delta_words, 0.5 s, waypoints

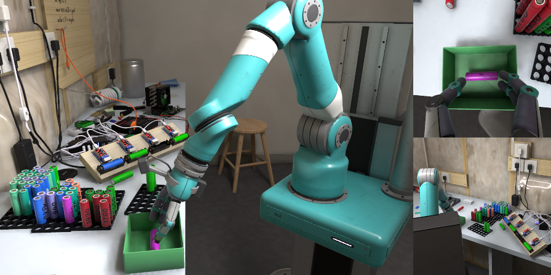R -93 379 550, -46 88 -11, -17 3 99, 52, tips 0 -34 122, 10 33 123, -10 33 123. Camera 427, 0 34 94, 100 0 0

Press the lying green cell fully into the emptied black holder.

R left 40 up 67 away 47 tipnear 4 cw 8 tipleft 3 open 3t500498500i500502500m500502500
